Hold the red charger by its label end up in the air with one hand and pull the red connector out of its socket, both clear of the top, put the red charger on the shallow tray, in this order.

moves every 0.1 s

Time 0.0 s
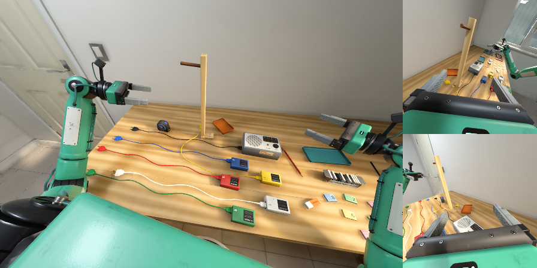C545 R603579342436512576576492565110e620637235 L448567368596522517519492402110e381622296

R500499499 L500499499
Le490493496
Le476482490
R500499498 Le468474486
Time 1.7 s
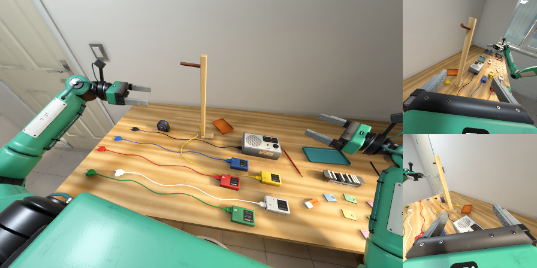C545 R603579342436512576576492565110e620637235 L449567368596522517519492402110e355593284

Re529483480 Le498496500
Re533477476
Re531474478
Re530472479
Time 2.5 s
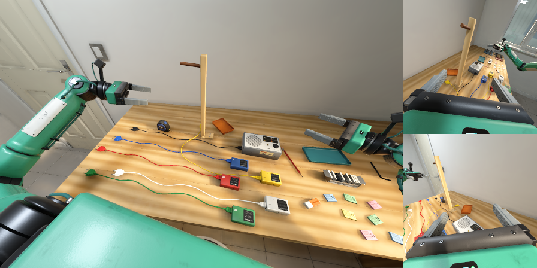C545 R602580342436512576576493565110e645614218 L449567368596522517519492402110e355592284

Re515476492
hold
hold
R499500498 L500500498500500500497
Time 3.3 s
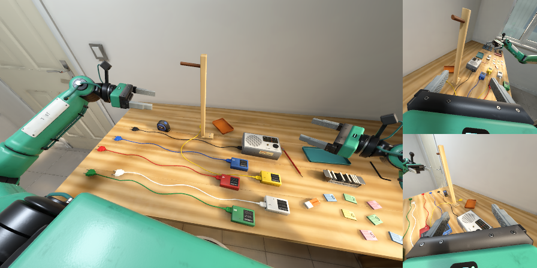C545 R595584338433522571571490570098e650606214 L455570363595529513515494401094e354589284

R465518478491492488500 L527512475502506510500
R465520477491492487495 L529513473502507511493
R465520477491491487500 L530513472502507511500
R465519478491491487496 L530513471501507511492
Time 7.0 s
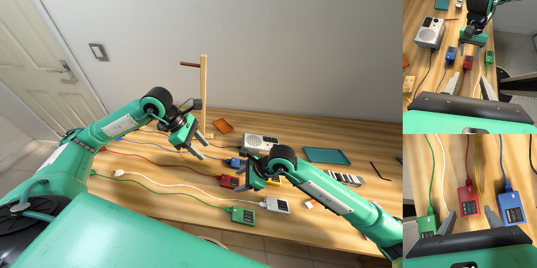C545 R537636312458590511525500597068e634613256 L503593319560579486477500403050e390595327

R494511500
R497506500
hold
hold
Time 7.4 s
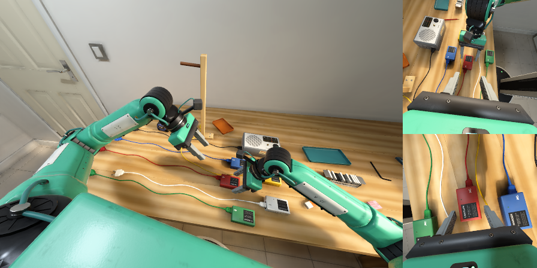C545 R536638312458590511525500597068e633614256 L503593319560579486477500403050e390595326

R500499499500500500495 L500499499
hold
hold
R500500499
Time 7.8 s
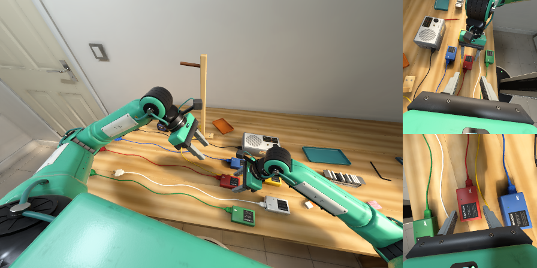C545 R536638312458590511525500597063e633614256 L503593319560579486477500403050e390595326

R500500499500500500474
hold
hold
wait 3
R500491499 L502505500
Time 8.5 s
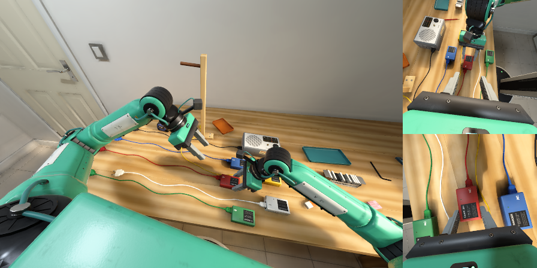C545 R536638312458590511525500597049e633614256 L503593319560579486477500403050e390595326

R500480499 L504510501500501500496
R498466500 L506515502
R497457500 L508517503500500500497
R495455500 L508518503
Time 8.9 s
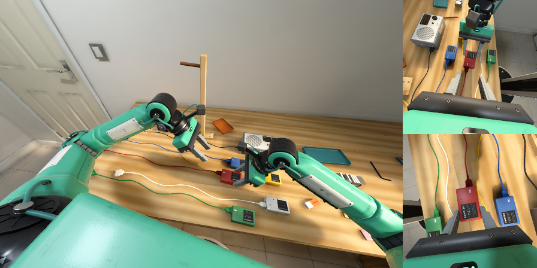C545 R535626312458590511525500597049e632609261 L505599320560579485476500403043e391598326

R494458500 L507516503501501500500
R495467500 L506513502
R496478500 L504510501
R498489500 L502506500
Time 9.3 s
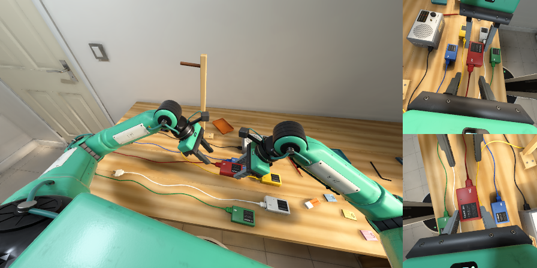C545 R533612312458590511525500597049e631603269 L508606322559579485475500403043e392602325

L501501499
R500499499501499501500
hold
hold
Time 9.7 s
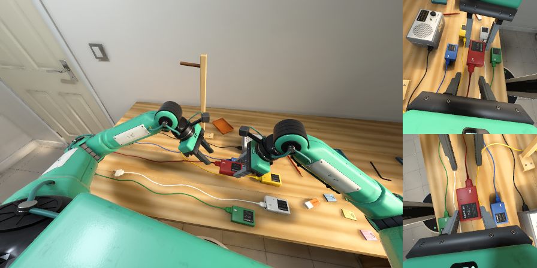C545 R533611313457590511524500597049e630603269 L508606322559579485475500403043e392602325

hold
L505504497500500500497
L510509495500499501495
L513513494
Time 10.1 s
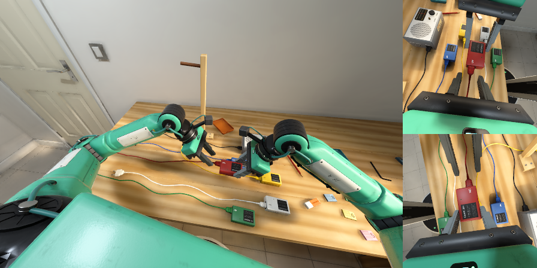C545 R533611313457590511524500597049e631603269 L511609321559579485476500403038e394603325

L513515494500499501500
L511513495
L507509497
L503504498
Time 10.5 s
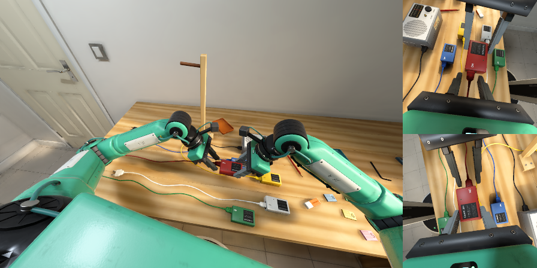C545 R533611313457590511524500597049e630603269 L515614320559580486477500403038e398607325

hold
hold
L500499499500500500495
hold
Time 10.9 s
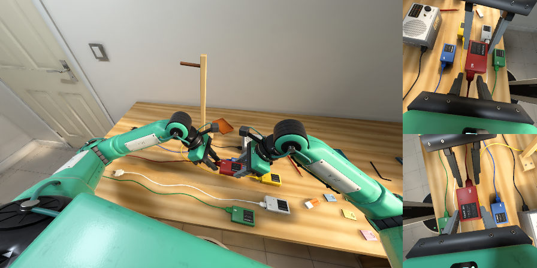C545 R533611313457590511524500597049e631603269 L515614320559580486477499403033e398607325

L501500499
hold
L500499499
L500499499500500500476
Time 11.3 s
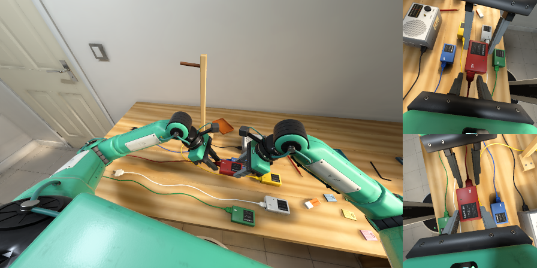C545 R533611313457590511524500597049e631603269 L515614320559580485477499403023e398607325

hold
hold
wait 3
L497500500
L493499501
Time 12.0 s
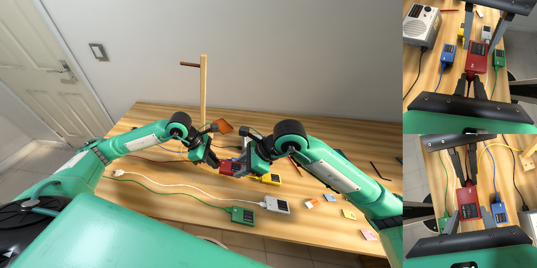C545 R533611313457590511524500597049e630603270 L515614320559579485477499403019e398607325

L489499502
L485499503
L481500505
L479500506
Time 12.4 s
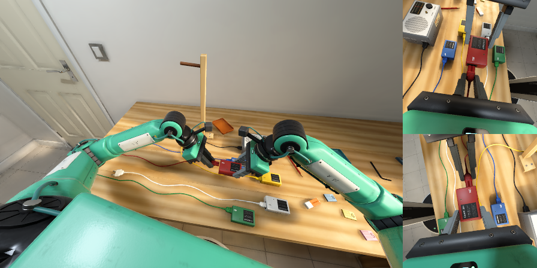C545 R533611313457590511524500597049e630604269 L509614321559579485477499403019e393606322

L483498504
L489498502
L495499500
hold
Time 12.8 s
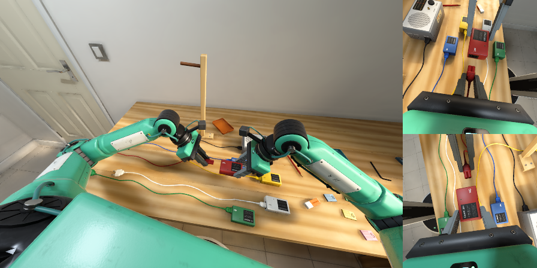C545 R533611313457590511524500597049e631603269 L505614322559580485477499403019e387603320

hold
hold
R500498507500502500500 L501509497501500502500
R501498517500504500500 L503520496502500505500
R501498528500506500500 L506532494503501508500
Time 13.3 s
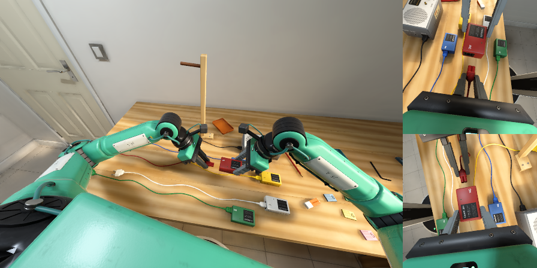C545 R533611316458590512527500596049e630603271 L506618321556582486477500403019e389605320

R501497535500508500500 L508541492503501510500
R502496541500509500500 L508544492503500510500
R502496543501509500500 L506539493503500508500
R502496544501510500500 L503530495502500505500
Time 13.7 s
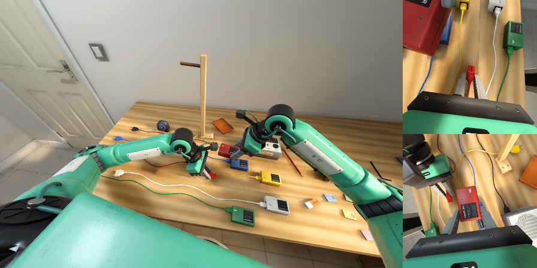C545 R534610334459590516538501592049e625600277 L509636319544589489476500403019e396612320

R502497544501510500500 L501519497501500502500
R501497546501510500500 L500510498
R502496546501510500500 L500504499500500500513
R502496545500510500500 L500501499
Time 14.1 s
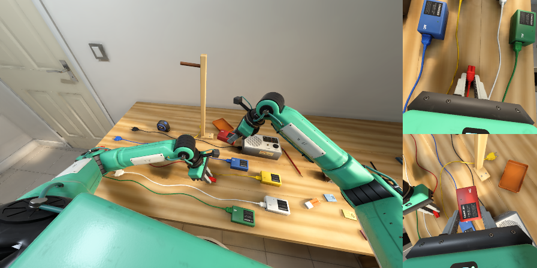C545 R534609353462590522551500586049e619597285 L509642318543590490476501403022e396614319

R502496546501510500500 L500501499
R502496546501510500500e478492519
R502496545501511500500
R502497545501511500500 L500500498
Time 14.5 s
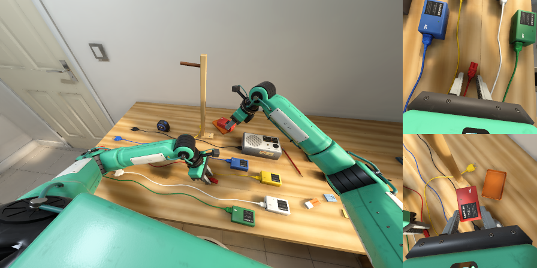C545 R535608374466590527564501577049e610592293 L509642318543590490476500403032e396614319

R503499545501511500500 L500499498
R503506543501511500500 L499492498
R502513538501512499500 L498483499
R502521532501513499500 L495471500
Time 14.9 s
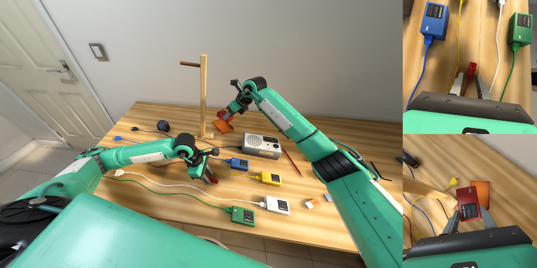C545 R536611392471590532576500565049e600588299 L509639318542590490476500403032e396613320

R502527525501512500500 L491463501500500500527
R502532515501511500500 L488458503
R502532507501509500500 L485457503500500500539
R501527502501507500500 L485459502
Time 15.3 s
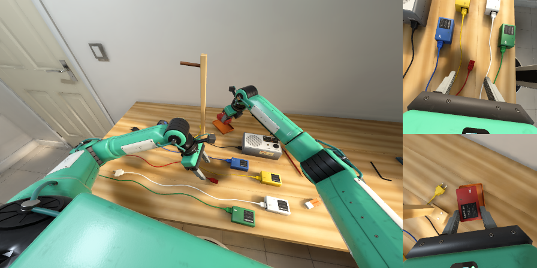C545 R537624400477590537585500552049e594592300 L503622319543590490476501403080e393604323

R501518499500505500500 L487464502500500501530
R501508498 L491474502
L494483501
L497491499
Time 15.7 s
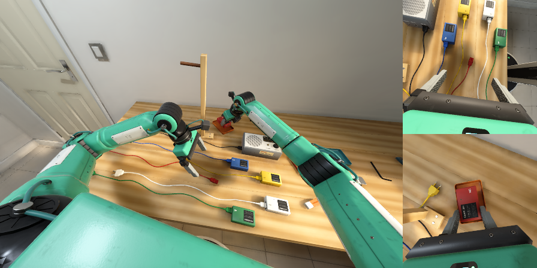C545 R537629401479590538587500548049e594594300 L499610321542590490476500403110e391598326

hold
L501499499
L501499499
hold
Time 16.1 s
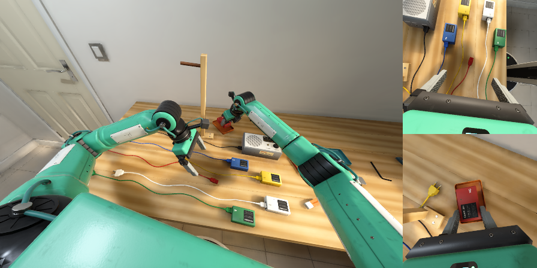C545 R537629401479590538587500549049e594594300 L498610320542590490476500403110e391598326

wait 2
L501499498
hold
R501498498
L501499499
hold
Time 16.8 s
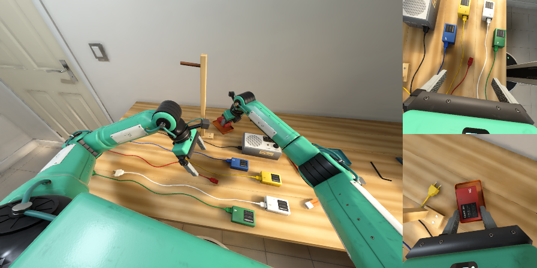C545 R537629400479590538587500549049e594594299 L499609320542590490476500403110e392598326

R500502501
R500509506501501501500
R500513506
R500514503
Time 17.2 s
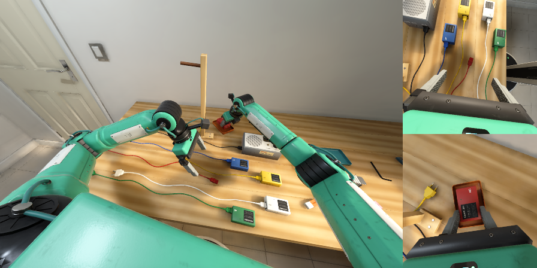C545 R537633403479590538588500548049e592595300 L499609320542590490476500403110e392598326

R500511500
R500509499
R501505498
hold
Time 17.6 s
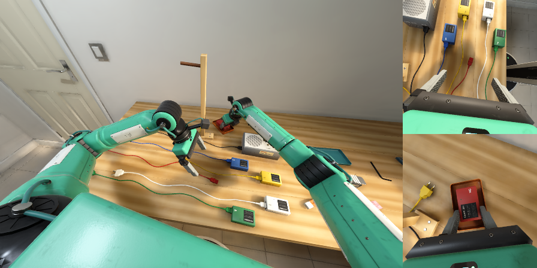C545 R537637403479590539588500548049e592597299 L499609320542590490476500403110e392598326

hold
hold
R500500499500500500510
R500500499500500500505
hold
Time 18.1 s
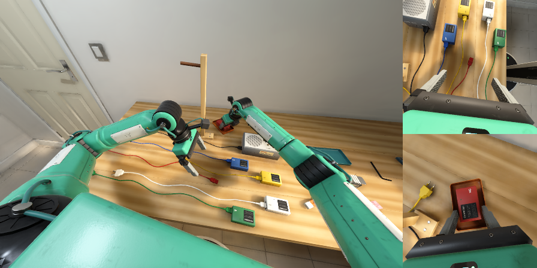C545 R537637403479590539588500548054e591597299 L499610320542590490476500403110e392598326

R501498498
R501497498
R501496499e496501501
R501489498e498499501
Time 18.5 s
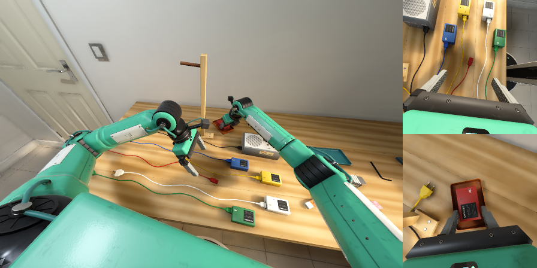C545 R537636403479590539588500548054e591597299 L499609320542590490476500403110e392598326

R501481497
R503469496
R503461493500500500527
R504458492
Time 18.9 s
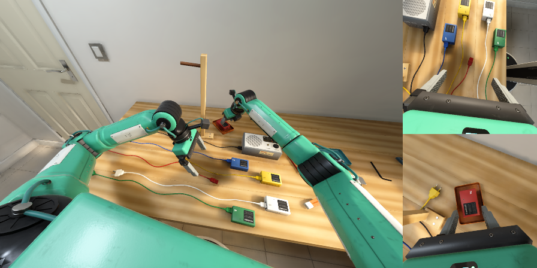C545 R537625401479590539588500548067e594593300 L499609320542590490476500403110e392598326

R505461492500500500540
R504470494500500500527
R502480496
R501489498
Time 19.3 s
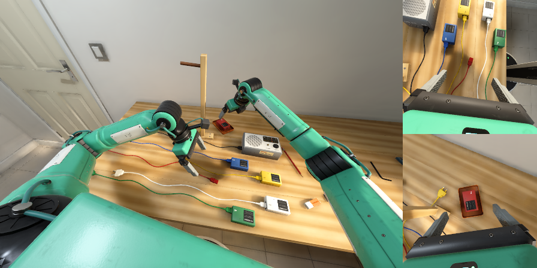C545 R539612399479590539588500548108e597587301 L499609320542590490476500403110e392598326

hold
hold
hold
hold
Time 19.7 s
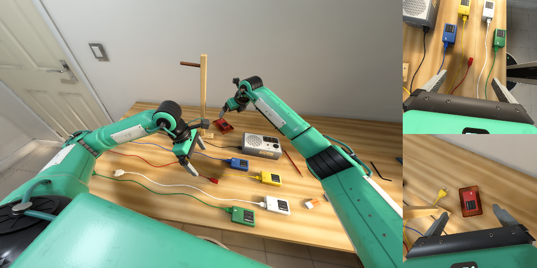C545 R539611399479590539588500548108e597587301 L499610320542590490476500403110e392598326

hold
hold
hold
hold
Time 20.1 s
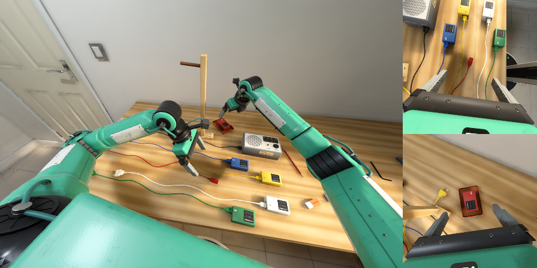C545 R539611399479590539588500548108e597587301 L499609320542590490476500403110e392598326

done
